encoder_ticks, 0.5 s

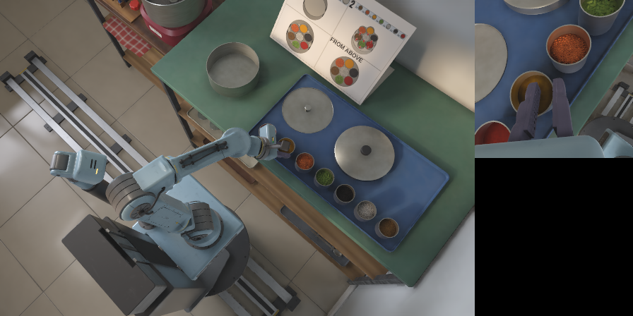R joints 33 -18 25 131 -56 35 -117, 403 -105 57, 56 -55 -62, -70 -71 0, 17. Torso joints 187. Base. Camera 54 -316 1166, 20 27 -94, 69 -73 -6
2424,1842,2331,3539,1416,2450,711,17,187,0,0,2048

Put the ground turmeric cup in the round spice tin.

2437,1848,2347,3552,1394,2435,749,17,187,0,0,2048
